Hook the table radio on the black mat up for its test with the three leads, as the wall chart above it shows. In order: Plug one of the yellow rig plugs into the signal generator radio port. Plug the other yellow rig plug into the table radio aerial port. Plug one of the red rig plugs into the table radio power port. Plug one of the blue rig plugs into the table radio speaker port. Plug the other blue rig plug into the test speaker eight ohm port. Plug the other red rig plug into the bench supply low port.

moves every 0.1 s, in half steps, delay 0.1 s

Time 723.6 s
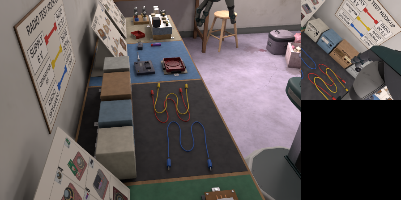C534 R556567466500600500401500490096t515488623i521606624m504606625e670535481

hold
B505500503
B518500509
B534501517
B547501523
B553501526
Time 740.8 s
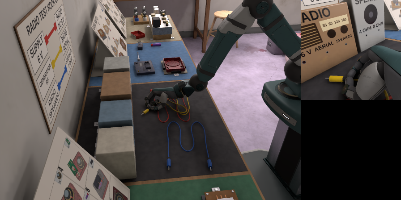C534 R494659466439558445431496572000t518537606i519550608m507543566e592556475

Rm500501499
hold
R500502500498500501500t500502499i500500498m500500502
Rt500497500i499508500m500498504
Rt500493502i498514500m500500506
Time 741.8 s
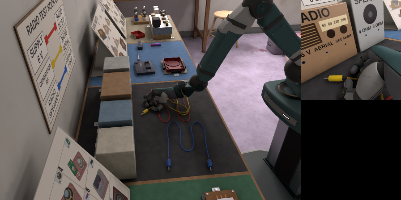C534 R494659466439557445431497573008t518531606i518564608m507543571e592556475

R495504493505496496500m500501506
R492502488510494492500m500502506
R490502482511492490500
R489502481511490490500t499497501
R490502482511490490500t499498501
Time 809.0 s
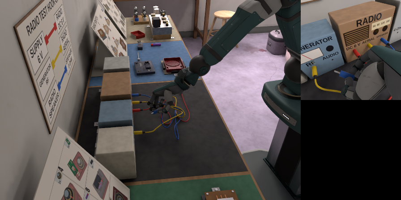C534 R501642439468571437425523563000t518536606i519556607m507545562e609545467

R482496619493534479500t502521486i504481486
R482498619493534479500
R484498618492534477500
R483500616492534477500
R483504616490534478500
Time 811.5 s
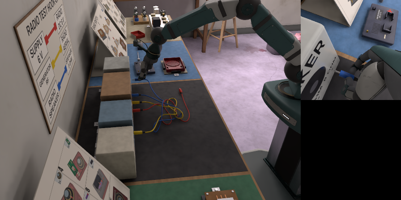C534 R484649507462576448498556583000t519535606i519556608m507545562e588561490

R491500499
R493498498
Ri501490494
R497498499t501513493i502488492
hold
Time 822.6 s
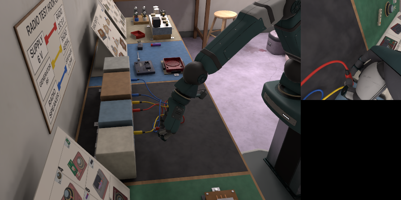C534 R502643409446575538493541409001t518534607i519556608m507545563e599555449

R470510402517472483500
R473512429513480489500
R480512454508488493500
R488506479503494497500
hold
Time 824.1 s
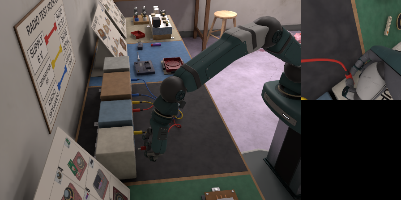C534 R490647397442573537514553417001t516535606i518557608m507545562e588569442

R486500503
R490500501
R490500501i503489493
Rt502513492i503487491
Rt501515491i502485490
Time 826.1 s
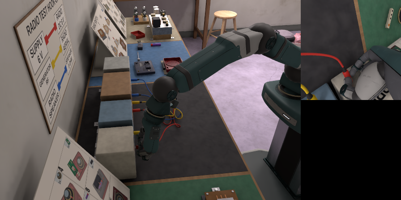C534 R485647398442573537513554417001t520535606i519556608m507545562e584574442

R491500499
hold
hold
R494502500
R492502501
hold
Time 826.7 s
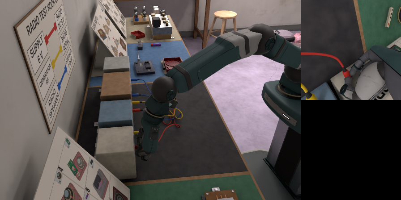C534 R484647398442572538513554417001t520535606i519556608m507545562e584575442

R491502499t498521485
R491500499
R489498500
hold
R490500501
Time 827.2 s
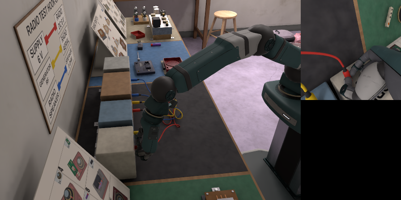C534 R484647398442573538513554417001t520535606i519556608m507545562e584575442

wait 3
R494502500
R498502501
R502502499
R504502501
hold
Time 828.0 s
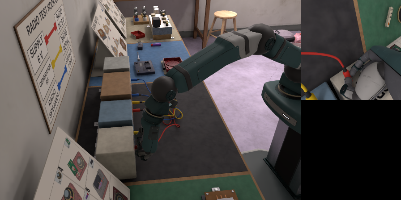C534 R484647398442572537513554417001t520535606i519556608m507545562e584574442

Rt497519487i504481486
R502502499t498521485i505479484
hold
Rt499517489i503484489
R500502500500500500500t499506497i501494497
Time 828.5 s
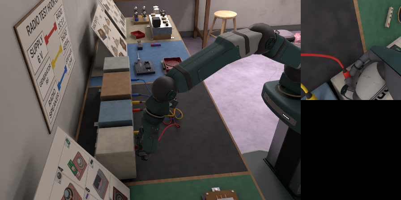C534 R484647398442573537513553416001t519535607i519556608m507545562e584574442

Rt500499500i500501500
Rt500496500i499503500
Rt501494501i500506500
Rt500490501i499512500m500499505
R499496498t499494500i499509499m500499506
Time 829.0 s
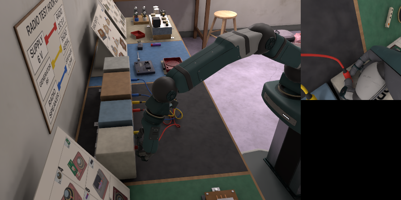C534 R485648398442573537513553416006t519531607i518559608m507545562e584574442

R506480498t498498499i499505499m500500506
R518460496500498500500m500500506
R537438496499496503500m500500505
R554424498498496505500m500499505
R573414504494494508500
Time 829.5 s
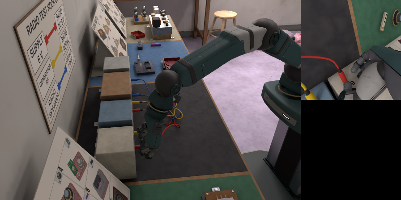C534 R489638397441572536514553416014t517526606i517567607m507544572e591564444

R587414508493494511500
R599420510493492511500
R602430513493492511500
R598440515494494508500
R589450513494494506500
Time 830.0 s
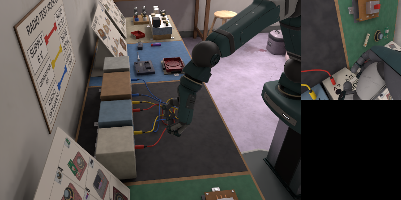C534 R510620399432568528514550414014t517526606i517567607m507544574e612546453

R567466511497496503500
R547478507499496503500
R525490504
hold
hold
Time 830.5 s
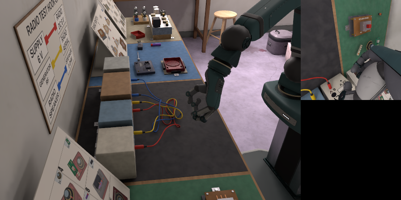C534 R526611402428565523515548414014t517526606i517567607m507544574e627539461

hold
hold
R479514495499502498500t500501500
R454534489501504497500t500504499i500497499m500500499
R428556483502506495500t500502500i500498500m499500500
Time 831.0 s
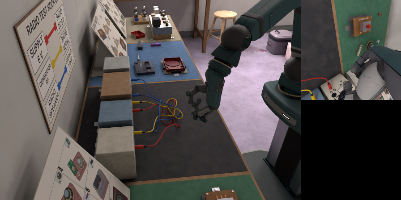C534 R523613401429566524515548413014t517527606i517567607m507544574e623541459

R413568482504508492500t501505499i501496499m500500499
R404576478505508490500t500499500i500500501m500500501
R400580480505508490500t501503499i501496499m500500499
R408576485505506490500t500498501i500501501m500500501
R421568492506506492500t500499501
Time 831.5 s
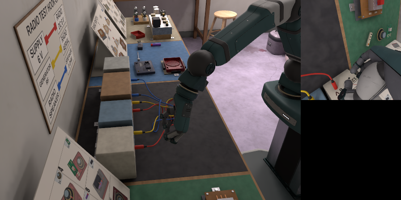C534 R503629396436570531513550414009t518530606i518564607m506543574e603553448

R442554497504504492500
R461540503502504495500
R482520502
R494506502
hold
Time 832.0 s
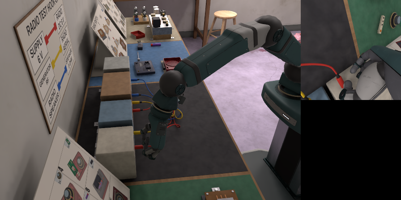C534 R490642396442573536513552416010t517529607i518565608m506543574e589568442

hold
R497508503
R493516509500502500500
R490524514
R490524514500502500500
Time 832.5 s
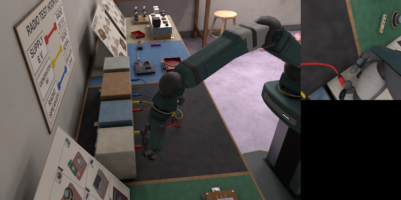C534 R489644397442573536512552416010t517529607i518565608m506543574e588569442

R491520511500502500500
R494516508
R498510505
hold
hold
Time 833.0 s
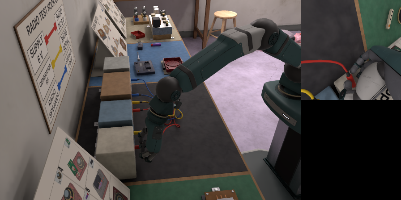C534 R487648399442573537511552415010t517529607i518565608m506543574e586571443

hold
Rt500505500i500495500
hold
Ri500495500
Ri501495500
Rt500497500i501495500
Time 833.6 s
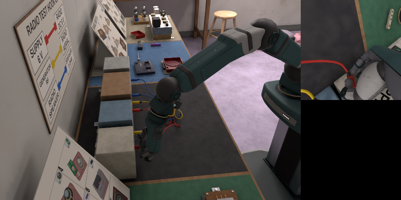C534 R487648399442573537511552415004t518533607i518560608m506543574e586571443

Ri501495500
Rt500499499i500499499
Rt501509496i501493495m500500498
Rt502518491i503486490m500500497
Rt503522487i504481486m500500497
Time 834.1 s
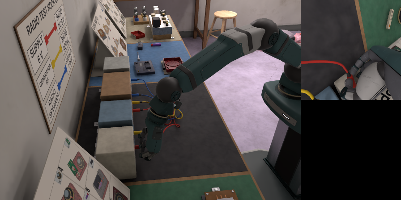C534 R487648399442573537511552415001t518533606i519556607m506544573e586571443

Rt503520488m500500497
Rt503521487i505479485m500500497
Rm500500497
Rm500500497
hold
R496500499499504498500m500500497
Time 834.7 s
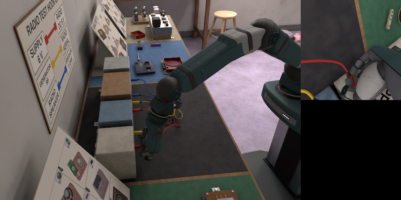C534 R487648399442573537511552416000t518535606i519557608m507544568e586571443

R493498498498510494500
R489496500497510492500m500500497
R488498502499506496500
R489498504
R488496502500502500500i505478484m500501498
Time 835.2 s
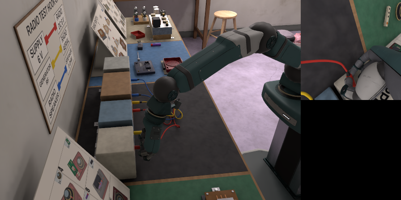C534 R487648399447575540509551415000t519535606i519557608m507544564e585573442

hold
R488498502
hold
hold
R492500503
R497500503
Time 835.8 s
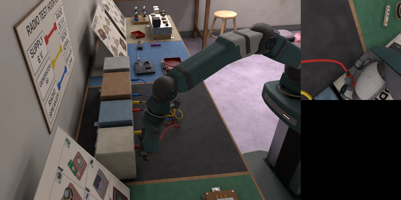C534 R487648399448575540509551415001t520535606i519557608m507545562e584574442

R501500504
R503502503500500500500
R503502503
Rt500520487i505478482
hold
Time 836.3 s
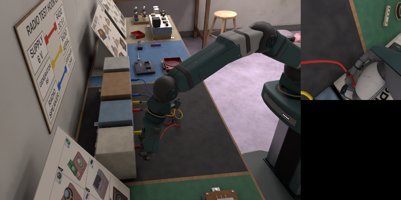C534 R487648399447575540509551415001t519535606i518557609m507545562e585573442

hold
Rt500511494i502487492
R500500500500502500500t501500500i500499500
Rt500498500i499502500
R500500500500500500500t500495501i497505500
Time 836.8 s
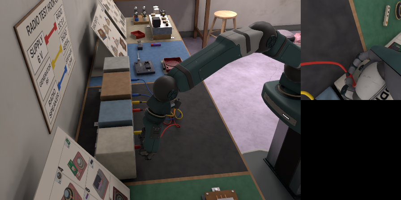C534 R487648399448575540508551414001t519534606i520557609m507545562e585573442

Rt499491501i498512499m500499503
R502498499t499490501i498510499m500499507
R510484492500498500500t499496499i499506499m500499509
R521466486500496500500t499500499m500499507
R537444485499494503500t499502499m500500505
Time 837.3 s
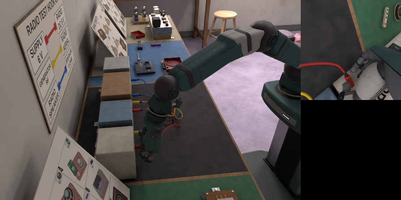C534 R489645398447575539509551415015t518525607i517568608m507543571e587571442

R553428488496494508500
R572416494492492513500t500501500i500499500
R585414502491492516500m500500501
R594418514489494517500
R596424520489494517500
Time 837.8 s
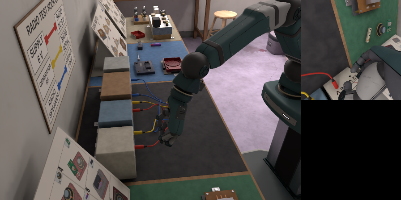C534 R505627396437571532509547412013t517527606i517567608m507543574e602554448

R591434524490496514500
R578446524491496511500
R558462520494498506500
R541474513497498503500
R522486507
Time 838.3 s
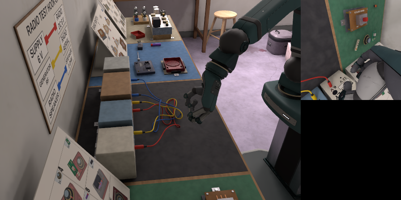C534 R525612402428565524507541409013t517527606i517567608m507543574e628538462

hold
hold
hold
hold
hold
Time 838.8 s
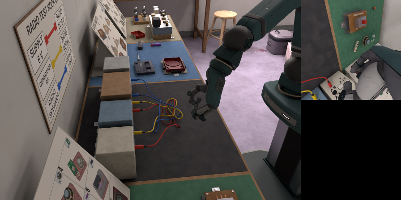C534 R526611402428566524508541409013t517527606i517567608m507543574e629538463

hold
hold
hold
hold
hold
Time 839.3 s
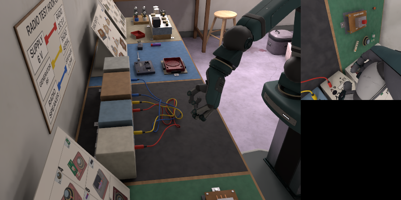C534 R526611402428566524508541409013t517527606i517567608m507543574e629538463

done
